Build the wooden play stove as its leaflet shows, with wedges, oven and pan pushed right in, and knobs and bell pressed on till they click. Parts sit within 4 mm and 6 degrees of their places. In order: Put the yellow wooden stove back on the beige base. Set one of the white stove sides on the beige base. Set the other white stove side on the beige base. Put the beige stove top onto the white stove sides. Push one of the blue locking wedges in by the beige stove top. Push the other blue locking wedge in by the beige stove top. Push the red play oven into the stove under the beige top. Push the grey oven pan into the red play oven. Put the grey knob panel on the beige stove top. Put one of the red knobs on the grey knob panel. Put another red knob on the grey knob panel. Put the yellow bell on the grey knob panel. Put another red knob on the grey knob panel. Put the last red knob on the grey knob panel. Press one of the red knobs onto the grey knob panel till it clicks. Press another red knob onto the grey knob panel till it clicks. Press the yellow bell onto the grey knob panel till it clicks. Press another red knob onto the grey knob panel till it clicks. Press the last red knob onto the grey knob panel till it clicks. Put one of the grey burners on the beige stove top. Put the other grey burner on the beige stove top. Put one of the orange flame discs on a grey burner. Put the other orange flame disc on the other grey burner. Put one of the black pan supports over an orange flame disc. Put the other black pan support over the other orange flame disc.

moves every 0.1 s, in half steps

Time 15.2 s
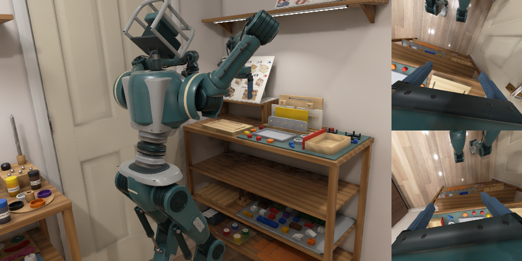C516 R550561575501600500425501567110e561494502 L499574652500600500425500566110e429528677

hold
R500494500 L500496500
R500482500e500482500 L500482500e500482500
R500466500e500464500 L500464500e500464500
R500454500e500456500 L500452500e500454500
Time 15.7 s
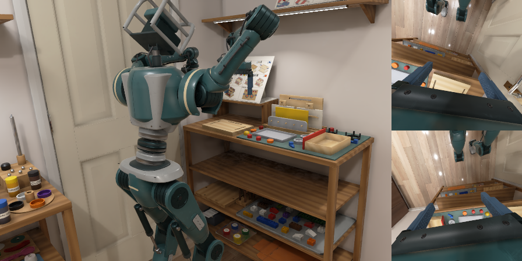C516 R550557575501600500425501567110e560490502 L499570653500600500425500566110e429524677

R500450500e499458498 L500450500e500456500
R500452500e499458498 L500452500e500456500
R500458500e500458500 L500458500e500458500
R500460500e500458500 L500460500e500458500
R500464500e501458502 L500464500e500460500
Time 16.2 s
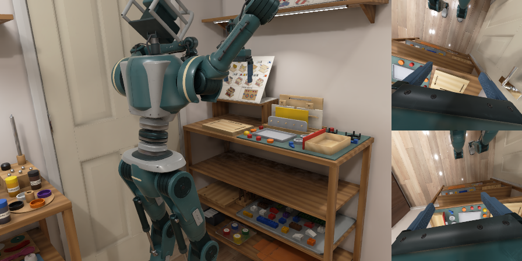C516 R550544575501600500425501567110e560478502 L499557653500600500425500566110e429513676

R500476500e503464503 L500476500e501468502
hold
hold
hold
hold
hold
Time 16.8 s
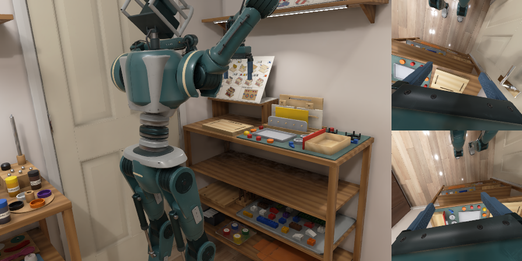C516 R550542575501600500425501567110e561474502 L499555653500600500425500566110e429509677

R519496488502512499460 L499522498500488500500
R542496476503526501460 L499548498497472499500
R563500465505540502460 L503566497497456499500
R577502457505550502460 L508574499497442497500
R586506451505556502460 L511580500495436498500
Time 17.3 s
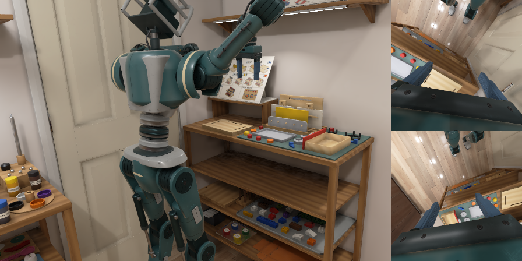C516 R560541570500600503442498581086e563482491 L499565652500600499411501546110e429514678

R588508450505558502460e500546444 L513580499493434499500e507526506
R586508453505558502460 L514576498496434500500e510522504
R584510452505560502467 L513578499496432500500e510526504
R578512452506562504500 L513576499494434500500
R576514453509562505500 L515574500494434500500
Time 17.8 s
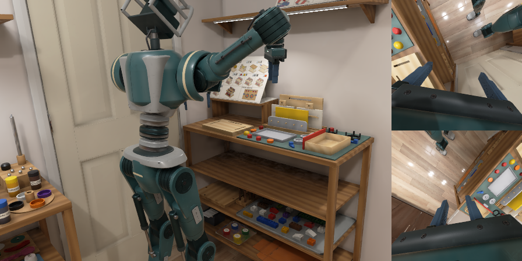C516 R584544555499600510499490600036e563495478 L503589652503600494402502480110e432522679

R570518455510564504500e485530465 L515574500494434500500
R566520455511564506500e476516469 L515574500492432501500
R562520452514562507500e471510471 L513572499492434501500
R563522449516560506500e469506472 L513574499493434503500
R568524445518556507500e470504476 L515574500493434503500
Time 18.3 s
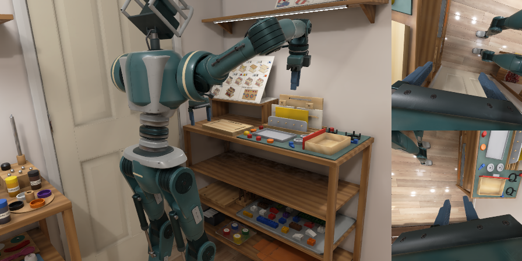C516 R602550542502598522554480582030e557501469 L507609652506599490433497426110e436532680

R567522443518550507500 L513574499493434503500
R560518451516538506500 L511574500491432504500
R545512464510524502500 L511572500492434506500
R525508481504512500500 L509574501492434506500
R508502494500504500500 L507576501492434506500e511542491
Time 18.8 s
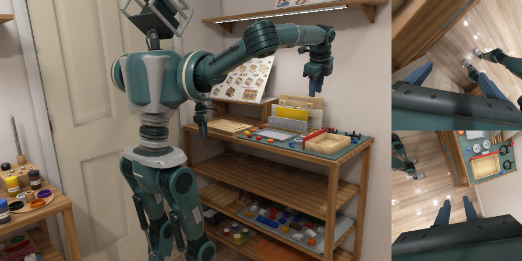C516 R615554531506594533576475559030e553502466 L510627652507599487482489402110e440544678

L504576500490434506500e511542489
R500500500 L501576502490434506500e508544488
L498576501492434506500
R500500500 L494574500492436506500
L487574501490436506500
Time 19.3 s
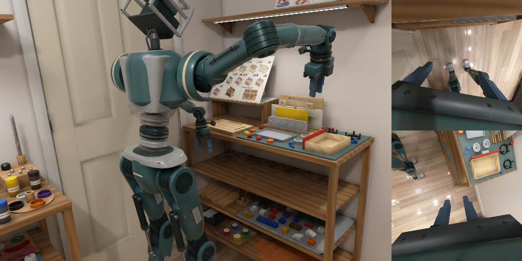C516 R615554530506594532577475559030e554502466 L510650652510598484548481414110e442556675

L480576500490438508500
L468572501492442508500
L455566502494446507500
L441564499494444507500
L432564494495440509500e461528490
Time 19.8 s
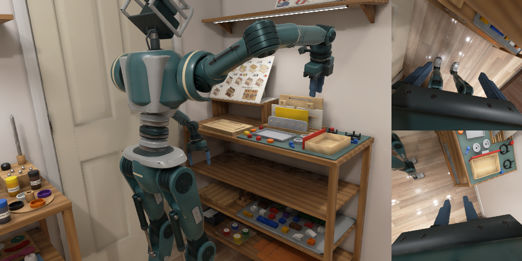C516 R615554530506595532577475559030e554502466 L500669652513598483587481454110e436567671

L429562491497440508500e459526489
L427558487496440506500e454528484
L424556484494438507500
L427554485494438507500
L426554483496440506500
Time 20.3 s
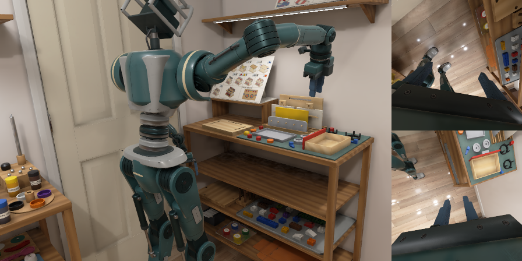C516 R615554530506595532577475559030e554502466 L480685648515598486599487510110e423575666

L425550482496440506500
L421550481496438506500
L422550481495438504500e446528464
L422550481495438504500e447526462
L422548481494438502500e442528451
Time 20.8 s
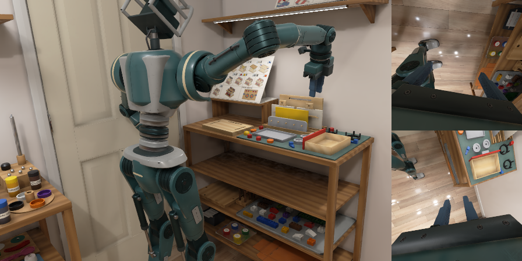C516 R615554531506594532577475559030e554502466 L459698643516598492578492562110e409583657

L422548479494438502500e435532434
L422548481496440502500e437534422
L420550480496440502500e443532416
L422550481496440500500e453530414
L420550480494440500500e465528413
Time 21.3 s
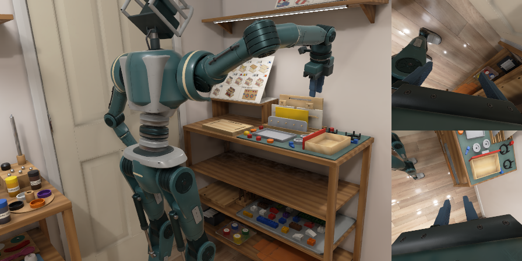C516 R615554530506594532577475559030e554502466 L440710638518598496537496593110e393591636

L422550481496444500500e482526421
L435544484497454499500e498522444
L456534488497468499500e508518468
L477520497498484501500e507510486
L494508500500494500500e505504496
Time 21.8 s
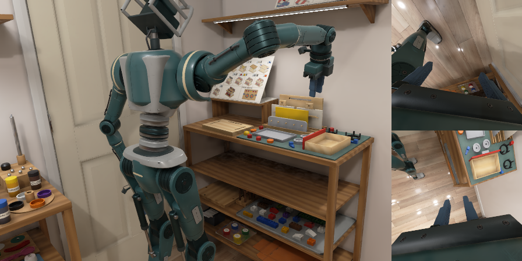C516 R615554531506595532577475559030e554502466 L424722634519598500497500600110e392596624

hold
hold
hold
hold
B501500503
B506500512
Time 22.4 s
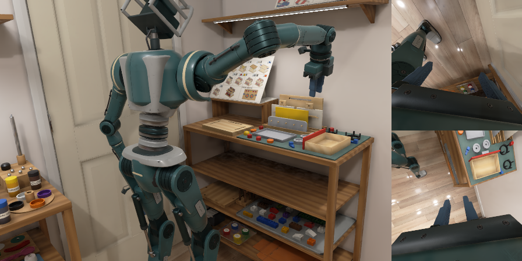C516 R615554531506594532577475559030e554502466 L424722634519598501495500600110e392596624

B512501525
B518502538
B523503549
B528503558
B532503566
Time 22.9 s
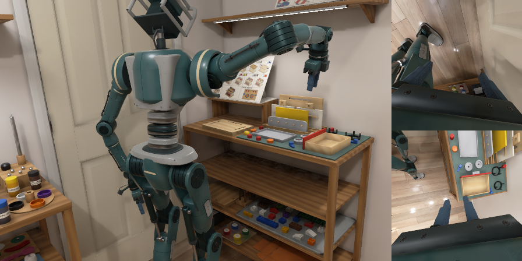C516 R623554562501594533567475570030e572502489 L418722636519598504480500598110e389596621

B535504573
B535505576
B535505577
B535504575
B533504571
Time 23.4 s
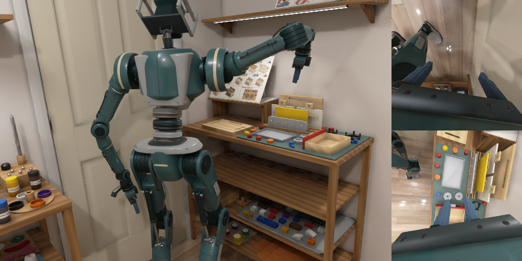C516 R624554629491595531542475587030e596502539 L406722636517598509452500587110e383596614

L500500500 B529503562
B525503553
B521502543
B515501532
B509501520
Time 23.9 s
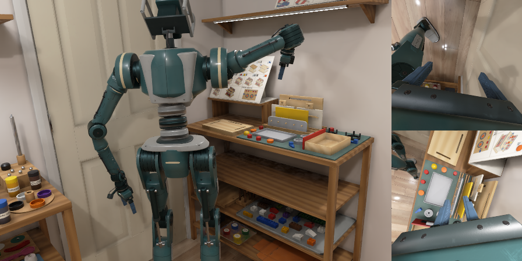C516 R616554663486595529528476593030e603502575 L400722635515598512438500579110e380596609

hold
hold
hold
hold
hold
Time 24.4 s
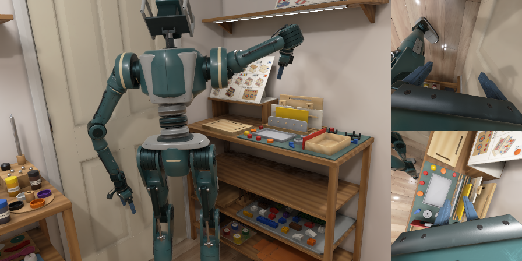C516 R615554665485595529527475593030e603502577 L399722635515598512437500578110e380596608

hold
hold
R516516517494510496500
R530536535488522492500
R546558552482536488500
R554568556479542485500e533544584
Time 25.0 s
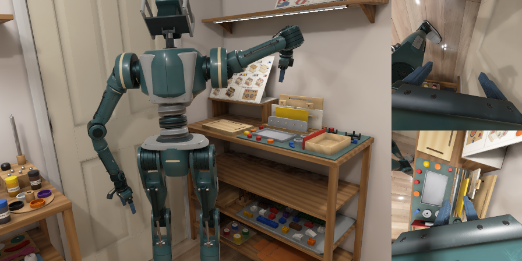C516 R621561672495597523539481590030e607504587 L399722635515598512437500578110e380596608

R545566540483538490500e528552571
R534560525487532495500
R527554517488526497500
R520554517488524497500
R508556525489520500500e494478559
